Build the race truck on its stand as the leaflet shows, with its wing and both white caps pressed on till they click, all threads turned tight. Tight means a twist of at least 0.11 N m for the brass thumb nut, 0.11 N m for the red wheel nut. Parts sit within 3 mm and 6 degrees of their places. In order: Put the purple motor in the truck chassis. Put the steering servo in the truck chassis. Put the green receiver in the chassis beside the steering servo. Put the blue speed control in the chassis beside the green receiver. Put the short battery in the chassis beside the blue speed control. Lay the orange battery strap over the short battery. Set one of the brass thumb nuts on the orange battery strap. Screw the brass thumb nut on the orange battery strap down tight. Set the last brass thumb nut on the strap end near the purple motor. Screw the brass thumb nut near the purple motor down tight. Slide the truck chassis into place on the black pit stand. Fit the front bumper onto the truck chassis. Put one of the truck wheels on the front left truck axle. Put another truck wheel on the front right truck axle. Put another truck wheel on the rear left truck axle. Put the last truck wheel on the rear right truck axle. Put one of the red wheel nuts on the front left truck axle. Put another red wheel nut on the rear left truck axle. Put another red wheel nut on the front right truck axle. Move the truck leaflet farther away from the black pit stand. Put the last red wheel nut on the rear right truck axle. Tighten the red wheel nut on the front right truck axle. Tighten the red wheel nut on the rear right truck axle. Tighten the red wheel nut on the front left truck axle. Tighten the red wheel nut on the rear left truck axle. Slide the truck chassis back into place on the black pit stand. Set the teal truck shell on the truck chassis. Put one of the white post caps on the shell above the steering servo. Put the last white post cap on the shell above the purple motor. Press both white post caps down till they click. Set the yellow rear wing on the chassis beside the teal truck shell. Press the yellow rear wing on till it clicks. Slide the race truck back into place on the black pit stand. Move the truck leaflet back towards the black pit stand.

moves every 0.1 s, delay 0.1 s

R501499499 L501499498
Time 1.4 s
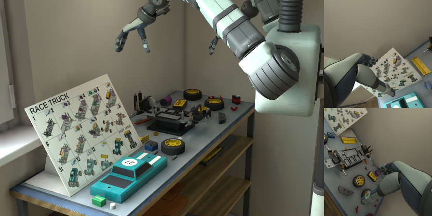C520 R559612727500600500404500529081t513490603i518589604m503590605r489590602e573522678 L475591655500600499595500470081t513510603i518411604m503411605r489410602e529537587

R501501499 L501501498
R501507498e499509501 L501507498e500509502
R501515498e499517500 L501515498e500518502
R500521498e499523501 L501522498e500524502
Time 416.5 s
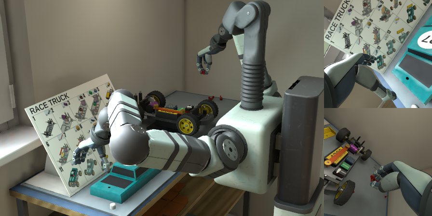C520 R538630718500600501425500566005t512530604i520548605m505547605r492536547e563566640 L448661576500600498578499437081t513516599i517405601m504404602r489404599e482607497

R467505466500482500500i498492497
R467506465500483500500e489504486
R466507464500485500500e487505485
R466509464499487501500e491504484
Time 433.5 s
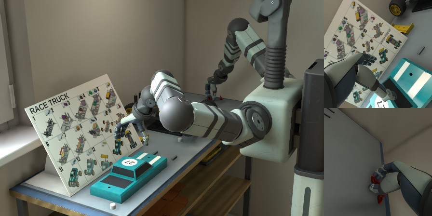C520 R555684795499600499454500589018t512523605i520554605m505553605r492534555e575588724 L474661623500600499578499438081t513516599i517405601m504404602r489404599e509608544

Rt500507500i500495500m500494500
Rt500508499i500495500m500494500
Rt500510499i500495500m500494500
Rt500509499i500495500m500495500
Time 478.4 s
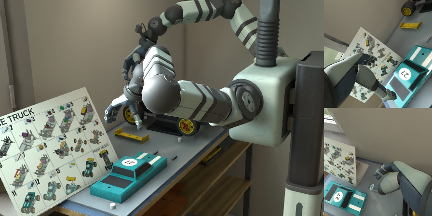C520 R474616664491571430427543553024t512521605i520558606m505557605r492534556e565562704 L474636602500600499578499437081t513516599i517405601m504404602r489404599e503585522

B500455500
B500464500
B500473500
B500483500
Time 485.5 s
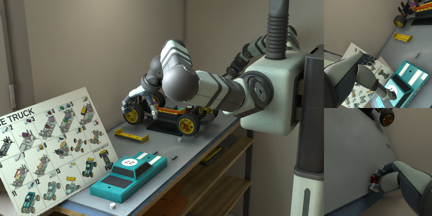C520 R567683796500600500401500486012t512525606i520549606m505550606r492534556e628601752 L482636617500600499578499437081t513516599i517405601m504404602r489404599e511585538

Rt501509499i500493500m500494500
Rt501508499i500494499m500495500
Rt501506498i500497499m500499499
Rt501511497i499497499m499498498r500500499
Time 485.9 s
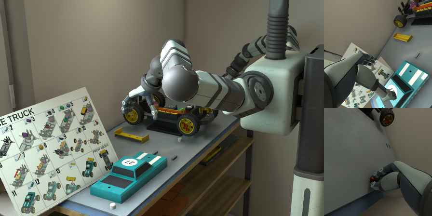C520 R567683796500600500401500486007t512526606i520544606m506547606r492534556e627601752 L482636617500600499578499437081t513516599i517405601m504404602r489404599e511585538

Rt502515495i498496498m499496497r500500497
Rt502516495i498494497m500494497
R500499499i498493497r500500498
R500496499r500500498
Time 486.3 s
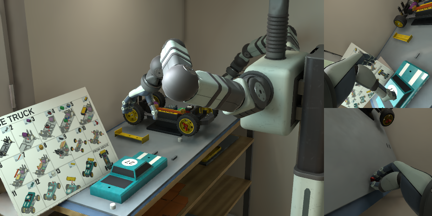C520 R567683796500600500401500486005t512528605i520545606m506547605r492534553e627601752 L482636618500600499578499437081t513516599i517405601m504404602r489404599e511585538

R500489499r500500498
R501480498r500500498
R501473498
R501471499r500500498
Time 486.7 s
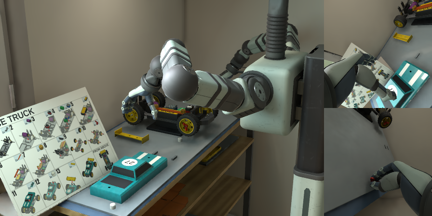C520 R567676796499600500401499486005t512528605i520545606m506547605r492534551e629598751 L482636618500600499578499437081t513516599i517405601m504404602r489404599e511585538

R501478499
R500489499
Rm499494497r500501498
R500499499
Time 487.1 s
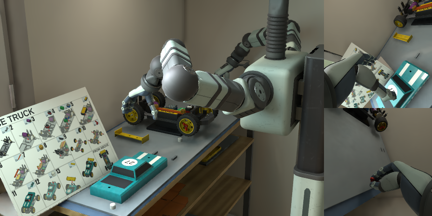C520 R567671796499600500401499486005t512528605i520545606m506547605r492534549e630595750 L482636618500600499578499437081t513516599i517405601m504404602r489404599e511585538

hold
R501497498 L501498499
R501491498r500501499e500496501 L501492499e500492501
R501483499e500488501 L501484499e500484501
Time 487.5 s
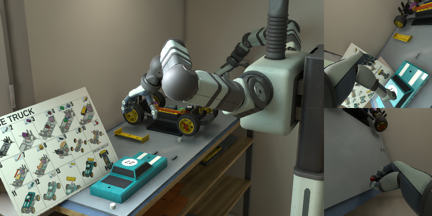C520 R567670796500600500401500486005t512528605i520545606m505547605r492535547e630595750 L482635618500600499578499437081t513516599i517405601m504404602r489404599e511584538

R501476499e499480500 L501477499e500478501
R501475498e499477500 L501475498e500478501
R501475498e499478500 L500475498e500478501
R501477499e499479500 L500478498e499479501
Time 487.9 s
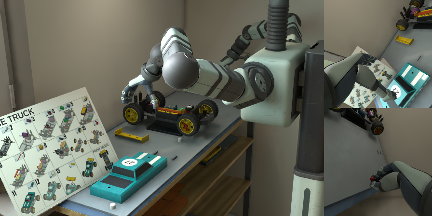C520 R567660796499600500401500486005t512528605i520545606m505547605r492536547e631586750 L482625618500600499578499437081t513516599i517405601m504404602r489404599e512575538

R500477499e499478500 L500479499e499478501
R500478499e499478500 L501479499e499478501
R501478499e499478500 L501478499e500478501
R501479499e499480500 L501479498e500479500
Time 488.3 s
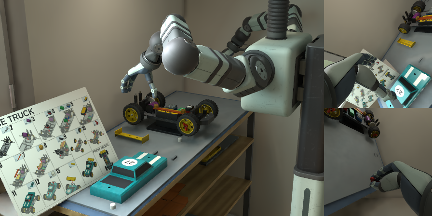C520 R567651796499600500401499486005t512528605i520545606m505547605r492536547e630577750 L482616618500600499578499437081t513516599i517405601m504404602r489404599e512566538

R501481498e499481501 L500482498e499480500
R501488498e498485501 L500489499e498485500
hold
hold
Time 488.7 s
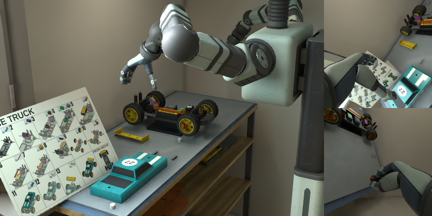C520 R567646796500600500401500486005t512528605i520545606m505547605r492536547e630571750 L482611618500600499578499437081t513516599i517405601m504404602r489404599e511560538

hold
hold
hold
L501499498 B500502500
B500510500
